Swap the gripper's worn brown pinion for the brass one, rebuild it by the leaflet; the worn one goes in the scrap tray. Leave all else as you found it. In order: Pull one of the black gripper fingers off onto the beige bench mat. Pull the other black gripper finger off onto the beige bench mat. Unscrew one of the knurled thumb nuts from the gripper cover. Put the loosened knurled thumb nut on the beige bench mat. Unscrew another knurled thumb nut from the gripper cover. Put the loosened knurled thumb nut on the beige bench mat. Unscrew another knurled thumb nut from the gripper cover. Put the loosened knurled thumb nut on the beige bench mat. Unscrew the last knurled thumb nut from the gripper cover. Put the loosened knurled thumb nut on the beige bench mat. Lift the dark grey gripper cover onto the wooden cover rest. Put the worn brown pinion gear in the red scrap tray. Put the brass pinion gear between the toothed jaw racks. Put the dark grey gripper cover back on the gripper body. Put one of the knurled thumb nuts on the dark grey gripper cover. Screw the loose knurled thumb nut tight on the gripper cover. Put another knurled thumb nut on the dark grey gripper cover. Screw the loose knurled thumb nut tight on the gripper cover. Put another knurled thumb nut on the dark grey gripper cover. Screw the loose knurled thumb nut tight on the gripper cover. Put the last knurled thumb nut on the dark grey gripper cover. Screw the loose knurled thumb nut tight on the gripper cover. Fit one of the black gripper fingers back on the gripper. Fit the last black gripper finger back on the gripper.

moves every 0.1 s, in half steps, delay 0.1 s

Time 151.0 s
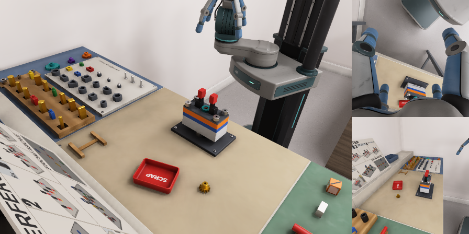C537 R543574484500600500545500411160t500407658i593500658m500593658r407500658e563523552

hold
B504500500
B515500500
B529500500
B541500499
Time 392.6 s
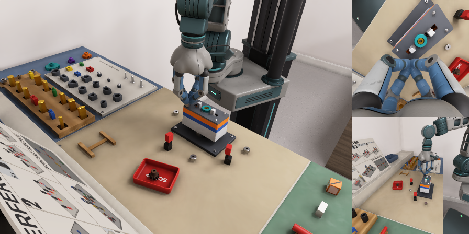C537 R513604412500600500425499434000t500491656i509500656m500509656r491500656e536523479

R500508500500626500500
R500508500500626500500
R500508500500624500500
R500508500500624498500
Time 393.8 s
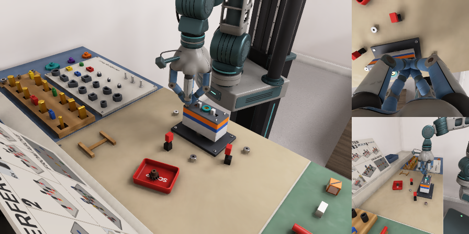C537 R513604412500600500516500599000t500491656i509500656m500509656r491500656e550523472

hold
R500492500500454500500
R500480500500406500500
R500478500500384500500t500527480
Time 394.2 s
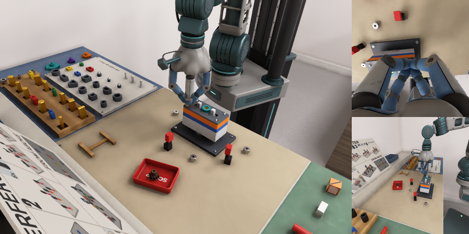C537 R513603412500600500495500600000t500491655i509500656m500509656r491500656e549523472

R500490502500384500500t500527481r540500465
R498502500500384500500
R500502502500384500500
R500500502500382500500
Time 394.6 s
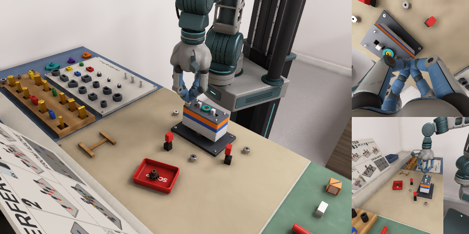C537 R513601412500600500421500562000t500492655i509500656m500508656r491500656e545523475

R500500500500382498500
R500500500500384498500
R500500500500384500500t500522485i467500474m500466473r535500473
R500502500500384500500t500517490i474500482m500474481r527500481
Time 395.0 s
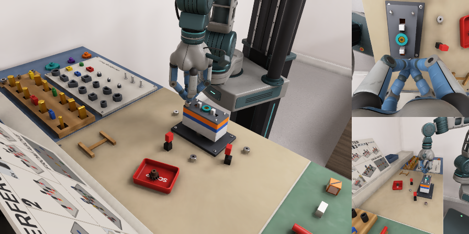C537 R513601412500600500402500481000t500492655i509500656m500508656r491500656e541523477

R498502500500384500500t500511494i482500489m500482488r519500488
R498502500500382498500t500505497i491500494m500490494r511500493
R500500500500382500500t500499500i500500499m500499499r502500499
R500500500500384500500
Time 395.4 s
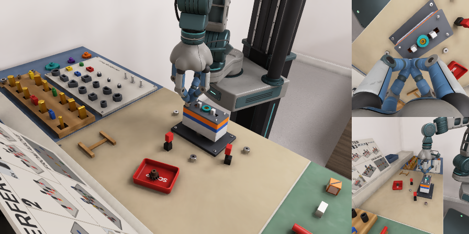C537 R513602412500600500451500413001t500490656i511500656m500510656r489500657e535523479

R500500500500384500500
R500502500502384500500r503500498
R500502500500384500500
R500500500500384500500
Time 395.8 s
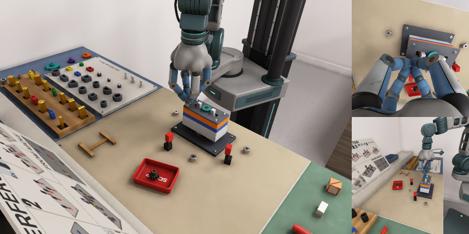C537 R513602412500600500533500406003t500489657i512500656m500511657r488500657e531523481

R498500502500382500500i497500499
R500502502500382500500
R500502500500384500500
R500500500500384500500r504500498
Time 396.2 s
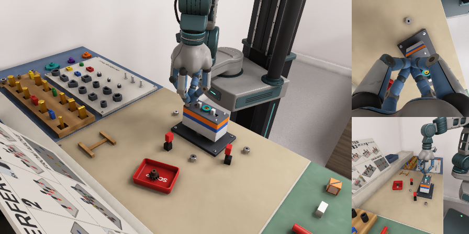C537 R513602412500600500593500464003t500489657i512500657m500511657r488500657e527523482

R500500500500384500500t500502499
R500500500500384500500
R500502500500390500500
R500512500500430500500i496500498
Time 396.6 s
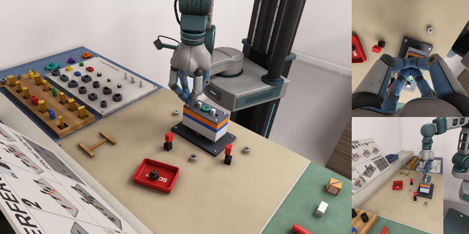C537 R513602412500600500589500546003t500489656i512500657m500511657r488500657e524524482

R500520500500482500500
R500516500500544500500
R500508500500592500500t500507497i489500495m500490495r511500494
R500508500500614500500t500518489i473500482m500473482r528500481
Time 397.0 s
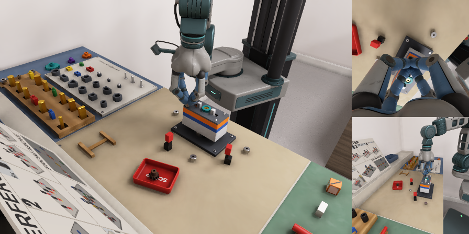C537 R513604412500600500589500545003t500489656i512500657m500511656r488500657e523524482

R500508500500618500500t500527481i461500468m500461468r540500467
R500508500500620500500t500527480i460500466m500460466r541500465
R500508500500620500500
R500508500502620500500
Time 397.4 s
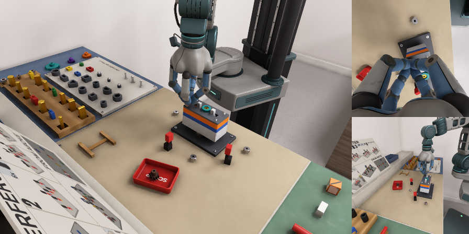C537 R513604412500600499596500473000t500491655i509500655m500509656r491500656e525523481

R500508500502620498500e524500492
R500508500500620500500t500528481m500460466r540500466
R500508502500620500500
R500508500502618500500
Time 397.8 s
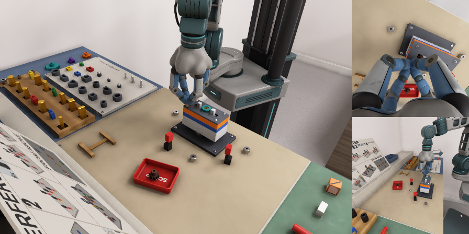C537 R513604412499600499532499405000t500491656i509500656m500509656r491500656e530523481

R500508500502618498500
R500508500500620500500
R500508500500620500500
R500508500500620500500
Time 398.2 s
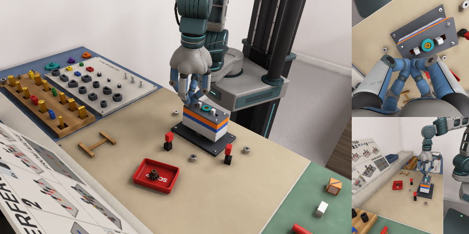C537 R513604412499600500449499414000t500491656i509500656m500509656r491500656e534523479

R500508500500620498500
R500508500500620498500
R500508500500620500500
R500508500500620500500
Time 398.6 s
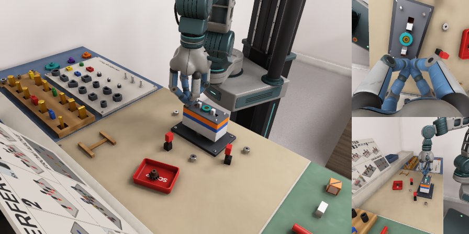C537 R513604412500600500402500482000t500491656i509500656m500509656r491500656e539523477

R500508500500618500500
R500508500500618500500
R500508500500620500500
R500508500500620500500
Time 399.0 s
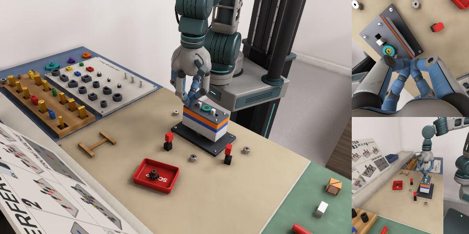C537 R513604412500600500422500562000t500491656i509500656m500509656r491500656e544523475

R500508500500620500500
R500508500500620500500
R500508500500612500500
R500508500502572500500
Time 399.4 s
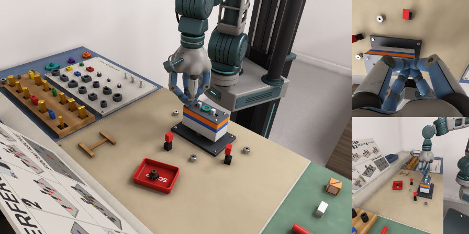C537 R513604412500600499496501600000t500491656i509500656m500509656r491500656e548523473

hold
R500508500500506500500
hold
hold
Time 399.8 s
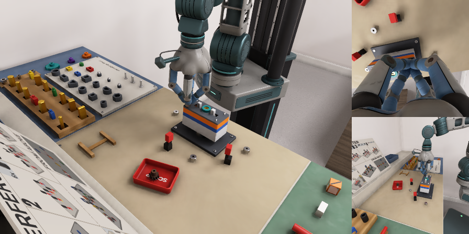C537 R513604412500600499517501599000t500491656i509500656m500509656r491500656e550523472

R500494500502498500500t500527480i462500467
R500480502500488500500t500518487i472500478m500471477r529500477
R497470508500466500500t500501497i494500494m500494494r507500494
R495472516500442500500t500488502i511500501m500512501r489500501
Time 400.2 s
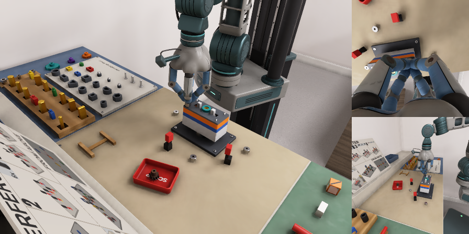C537 R513602412500600500510500600000t500491655i510500656m500509656r491500656e550523472

R490486523500420500500t500487502i512500502m500513502r487500501
R486494533500406500500
R485500541500398500500r494500501
R485506541500394500500
